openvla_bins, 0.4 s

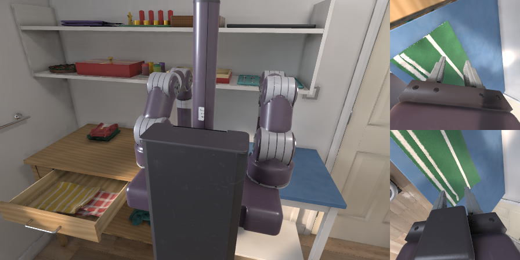R 310 186 1093, 13 47 87, 44 -81 37, 45. L -12 128 1226, 16 49 86, 73 -64 23, 44. Base. Camera 1537, 1 -91 -42

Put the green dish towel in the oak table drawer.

98 124 138 108 144 181 129 158 122 141 107 145 153 128 128 128 128
